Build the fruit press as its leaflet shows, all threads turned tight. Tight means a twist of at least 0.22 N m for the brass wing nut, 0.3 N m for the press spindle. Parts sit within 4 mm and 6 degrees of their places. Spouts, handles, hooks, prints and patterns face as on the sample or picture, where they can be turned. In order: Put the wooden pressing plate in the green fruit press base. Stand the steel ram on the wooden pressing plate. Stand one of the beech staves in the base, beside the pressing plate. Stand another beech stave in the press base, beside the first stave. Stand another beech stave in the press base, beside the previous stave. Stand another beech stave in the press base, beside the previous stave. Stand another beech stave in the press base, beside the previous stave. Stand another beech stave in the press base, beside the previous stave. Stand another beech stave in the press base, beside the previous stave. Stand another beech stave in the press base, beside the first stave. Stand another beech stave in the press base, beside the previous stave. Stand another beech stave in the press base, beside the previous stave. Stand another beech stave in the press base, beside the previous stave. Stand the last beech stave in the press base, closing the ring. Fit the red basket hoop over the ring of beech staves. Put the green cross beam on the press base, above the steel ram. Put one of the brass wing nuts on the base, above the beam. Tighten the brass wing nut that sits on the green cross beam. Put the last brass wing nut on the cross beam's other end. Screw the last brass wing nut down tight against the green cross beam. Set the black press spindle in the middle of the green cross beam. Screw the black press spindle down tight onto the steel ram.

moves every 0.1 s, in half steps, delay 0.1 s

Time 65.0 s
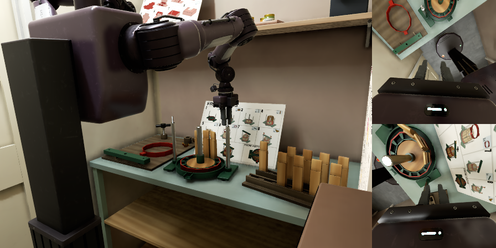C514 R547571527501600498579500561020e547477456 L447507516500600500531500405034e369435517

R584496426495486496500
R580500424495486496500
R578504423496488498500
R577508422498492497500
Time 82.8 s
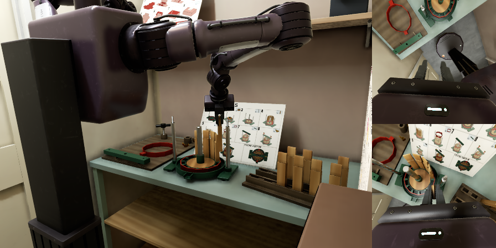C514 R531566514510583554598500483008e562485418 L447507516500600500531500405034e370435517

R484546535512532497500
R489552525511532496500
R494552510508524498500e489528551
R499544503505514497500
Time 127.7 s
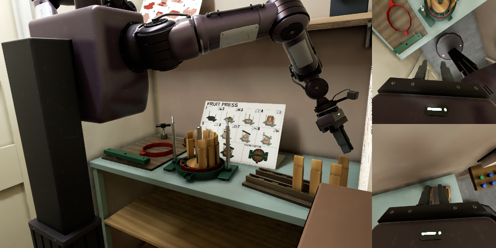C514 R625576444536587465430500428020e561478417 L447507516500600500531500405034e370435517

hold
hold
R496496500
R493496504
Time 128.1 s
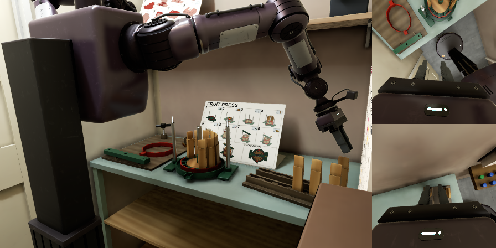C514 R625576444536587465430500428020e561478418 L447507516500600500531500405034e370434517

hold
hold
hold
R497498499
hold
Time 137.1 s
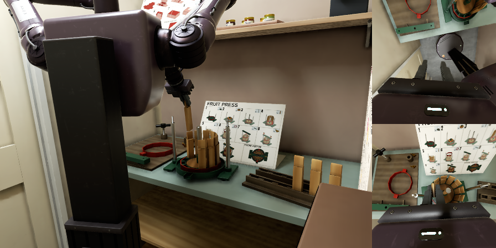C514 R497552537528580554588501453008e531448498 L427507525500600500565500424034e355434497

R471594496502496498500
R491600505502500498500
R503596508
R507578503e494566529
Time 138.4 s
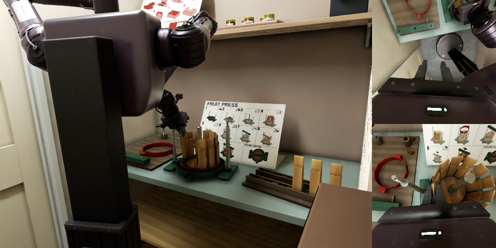C514 R494581539528579555589500454008e520470514 L427508525500600500565500424034e355435497

hold
R502500498
hold
hold
R499508494
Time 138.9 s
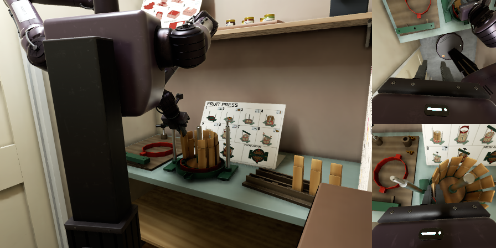C514 R494581539528579555589500454008e520470514 L427508525500600500565500424034e355435497

R497516492
R493512493
R491504493
R496502503491500505500
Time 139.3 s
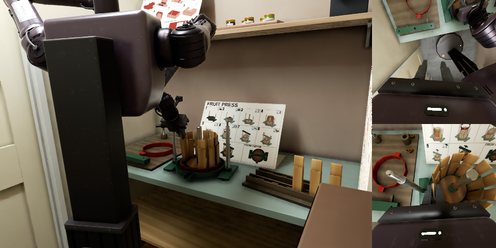C514 R493584538528579555589500454008e518472515 L427508525500600500565500424034e355435497

R506506513481500509500
R513512518481500511500
R512518514487498510500
R509518509493498505500
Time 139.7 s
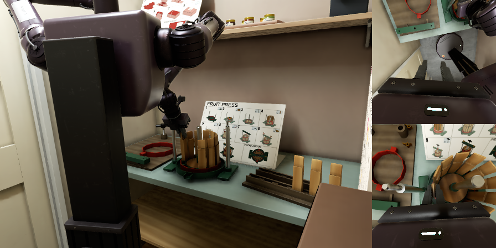C514 R494587542522587545589500455008e528470511 L427508525500600500565500424034e355435497

R505518503
R502512500
hold
hold
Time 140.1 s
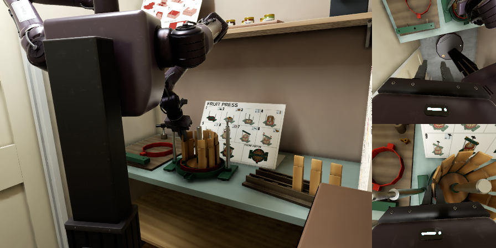C514 R495589542522587544589500455008e529472512 L426507525500600500565500424034e355435497

hold
R502502498502500500512
hold
hold
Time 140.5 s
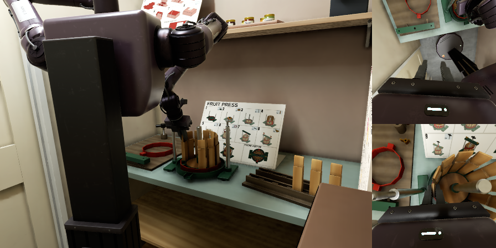C514 R495589542522587544589500455010e529472512 L427508525500600500565500424034e355435497

hold
hold
hold
hold
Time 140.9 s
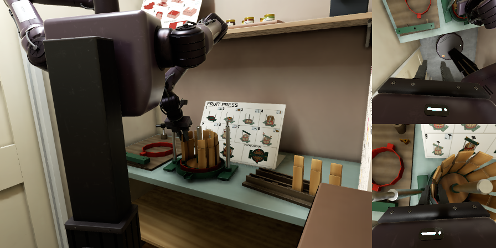C514 R495590542522587544589500455020e529472512 L427508525500600500565500424034e355435497

hold
hold
hold
R502466498
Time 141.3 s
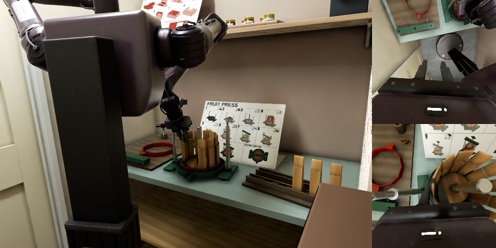C514 R495590542522587544589500455020e529472512 L427508525500600500565500424034e355435497

R502434498500502500500
R508418497500506500500
R519418493500512500500
R541424492500522500500
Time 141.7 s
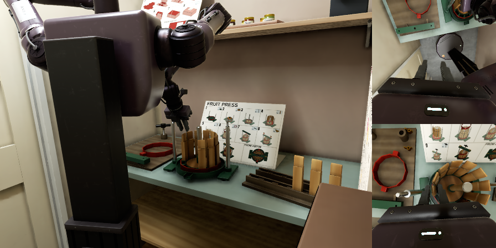C514 R497573542524587543587500451020e533461506 L427508525500600500565500424034e355435497

R565436488500532500500
R583454485498538500500
R592470482498538502500
R594484481500538502500e554494455
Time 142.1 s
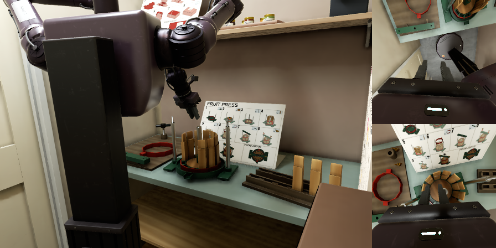C514 R514563539533588535571501430020e544455496 L427508525500600500565500424034e355435497

R596492479500538502500e548500458
R596500479498538502500e548508458
R594508479498536502500e546514460
R592514478500536502500
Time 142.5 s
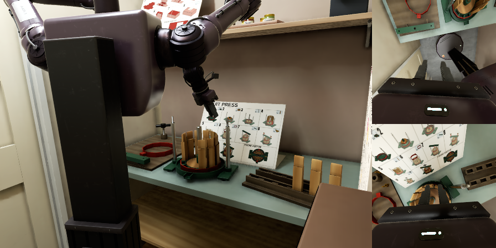C514 R535563535540589523549501413020e555457486 L427508525500600500565500424034e355435497

R592518478500536502500
R590524478500536502500e545544465
R590528478500538502500e541548467
R587532476500538502500e532540473
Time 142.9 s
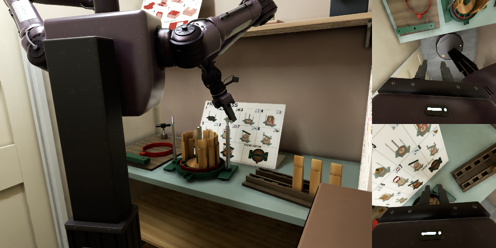C514 R555568530543590512522502403020e565464477 L427508525500600500565500424034e355435497

R581532477500536502500e530544473
R566528482500530502500e523542480
R547522487500520500500e514532488
R523510492502510498500
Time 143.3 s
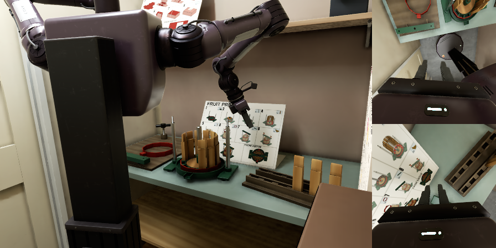C514 R570575527543590502500502400020e571473471 L427508525500600500565500424034e355435497

R505502495502504500500
hold
hold
hold
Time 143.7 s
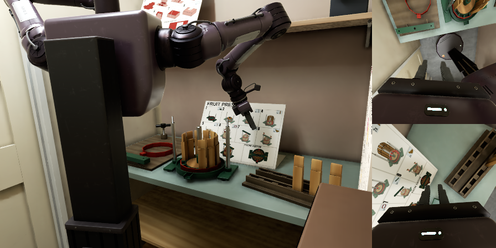C514 R571576526543590502498503400020e571474471 L427507525500600500565500424034e355435497

hold
R496498501
R494498499
R494498499
hold
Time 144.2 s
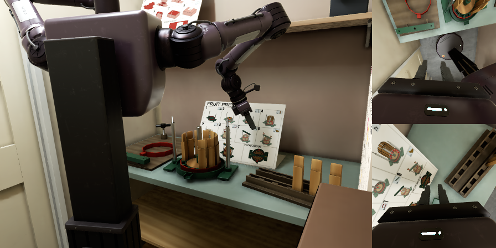C514 R571576527543590502498503400020e571473471 L427507525500600500565500424034e355435497

hold
hold
B498500496
B493501484
B486503468
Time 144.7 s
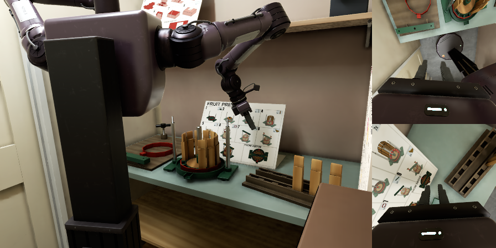C514 R571576525543590501497503400020e571473468 L428508525500600500564500423034e356435498

R499496492 B479504453
B473505442
B470506435
B469507433
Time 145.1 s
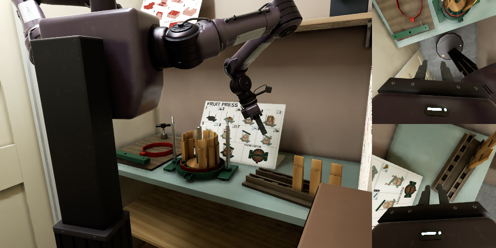C514 R579576495543590495482503402020e570473435 L437507517500600500552500414034e363435501

B470506435
B474505442
B479505453
B485503467
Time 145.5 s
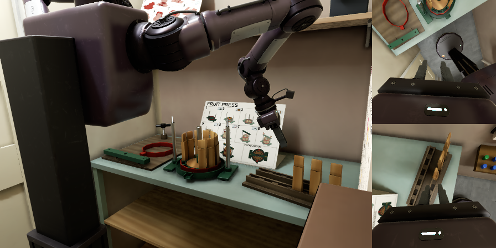C514 R583575457541590487464503407020e563473403 L447507505500600500534500406034e371435504

B493501483
hold
hold
hold
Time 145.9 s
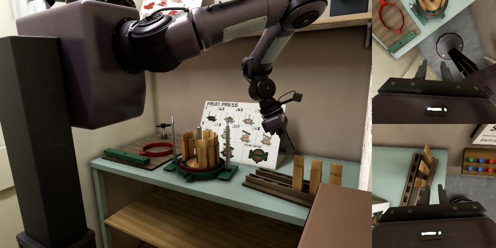C514 R582576448540590485460503408020e561473398 L449507502500600500530500405034e373434505

hold
hold
hold
hold
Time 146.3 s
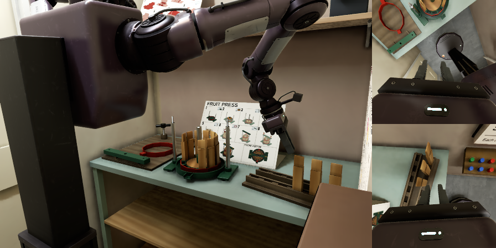C514 R583576449540590485460503408020e562473397 L449507502500600500530500405034e372435505

hold
R504498500500502500500 L498500501
R530492488500510500500
R559486478499518503500
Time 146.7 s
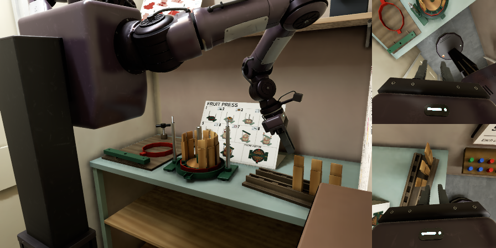C514 R584575448540590485458503409020e562474396 L449508503500600500530500405034e372435505

R581490471498526504500e504518495
R592500470499530503500
R593512469499532503500
R588518472499530503500
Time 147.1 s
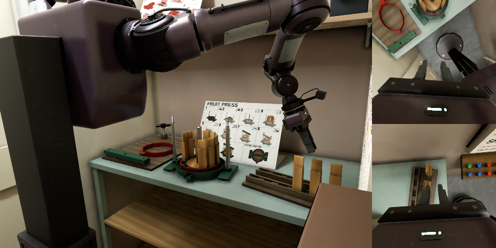C514 R603575442533591476441501419020e562477397 L449507502500600500530500405034e372434505

R565522479500522500500
R538518486501514497500e504528526
R516510492e503522512
hold
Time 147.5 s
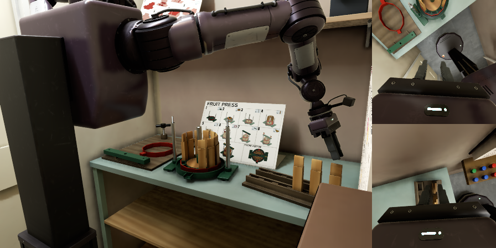C514 R616580438529591471429500429020e563482401 L449508503500600500530500405034e372435505

hold
R497496499500500500500
R497496499
R496502500
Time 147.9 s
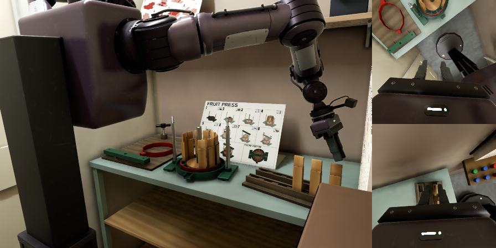C514 R616580438529591471429500429020e563482401 L449507502500600500530500405034e372435505

R493524500
R490546499
R492552498500502500500
R496544500e502536518
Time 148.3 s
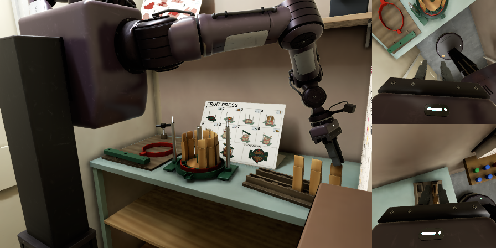C514 R615587438529591471429500429020e563486404 L449507502500600500530500405034e372435505

R497524499
hold
hold
R494496499500500500480
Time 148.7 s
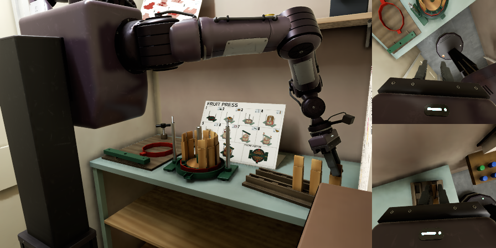C514 R615592438528591471429500430020e563489404 L449507502500600500530500405034e372435505

hold
R497498499
hold
hold
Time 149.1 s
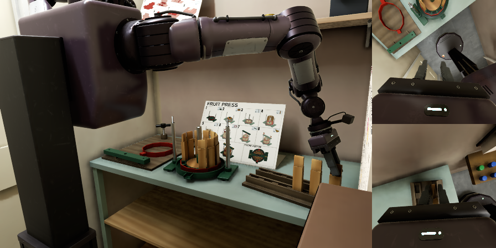C514 R615592438528591471429500430019e563489404 L449507502500600500530500405034e372435505

hold
hold
hold
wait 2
R497466499
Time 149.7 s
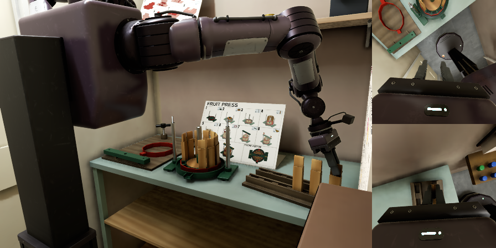C514 R615592438528591471429500430008e563489404 L449507502500600500530500405034e372435505

R498434501
R505420509
R514422522
R522438552499504498500
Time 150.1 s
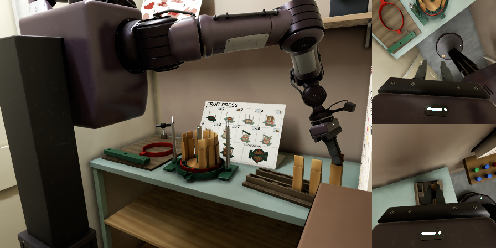C514 R616579439528592471429500430008e563483403 L449507502500600500530500405034e372435505

R520456579500510500500
R488472592505520504500
R449482590509526506500e474498584
R423486573512526509500e479480550
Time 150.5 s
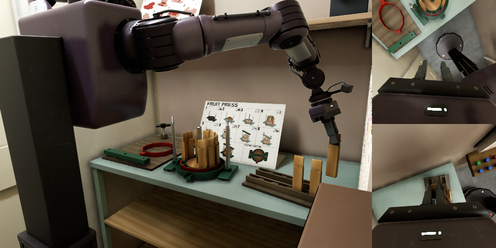C514 R617571457523593471421500438008e559482422 L450508503500600500530500405034e372435505

R408486556515526509500e489478521
R399490546517528508500e497480499
R396496540517528508500e500484493
R395500539517528508500e502484487
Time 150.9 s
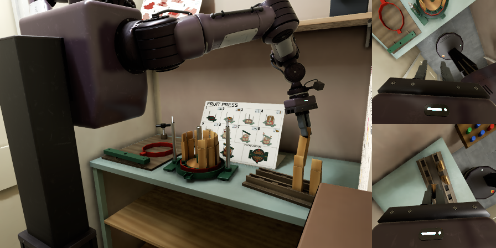C514 R597568470511597478410501456008e558477422 L449507502500600500530500405034e372435505

R393502535516528507500e503486482
R390502528518528506500e508498474
R390506520518526506500e510508470
R394512518518526506500e509514476
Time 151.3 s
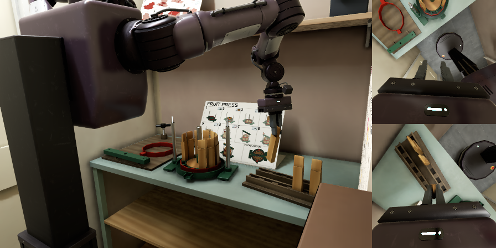C514 R574569477503599489403501475008e560476415 L449508503500600500530500405034e372435505

R401520518517524504500e507516484
R423524517513514502500
R448524515508512502500
R473516510503542501500
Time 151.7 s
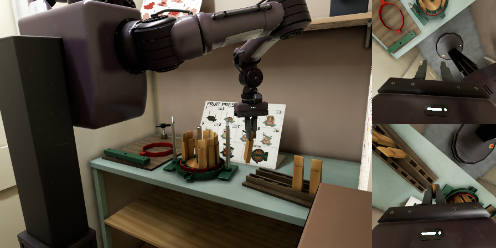C514 R555574481501600499401500489008e561479413 L449507502500600500530500405034e372435505

R492504502502578499500
R499498498500596500500
R498498497500598500500e501508502
R498498497500598500500e499494503
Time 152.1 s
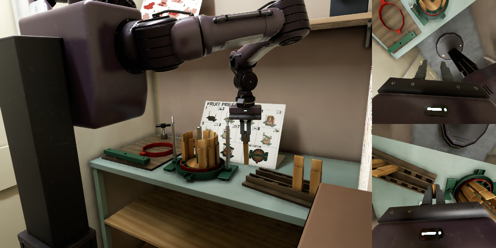C514 R553576482500600499411500546008e561482413 L449507503500600500530500405034e372435505

R499496498502598499500
R497496499500600500500e499502506
R497500499500600500500e496494512
R498498501499598498500
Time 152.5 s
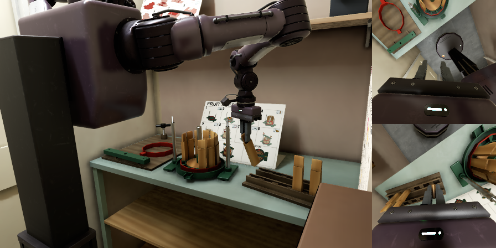C514 R553575482499600500466500594008e561481413 L449508502500600500530500405034e372435505

R498498497500598500500
R498498497500600500500e499496503
R499498498500598500500
R497496499499598498500e500504504
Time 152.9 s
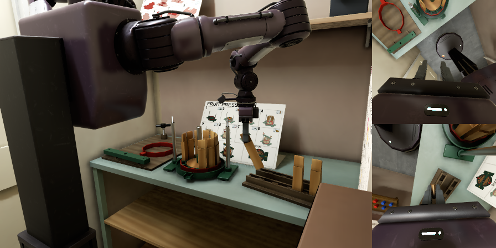C514 R553575482500600500539500592008e561481413 L449507502500600500530500405034e372435505

R493498500499594498500e497498511
R469484519502564499500e490482530
R441470534502534499500e483470545
R418470539500522500500e477470559
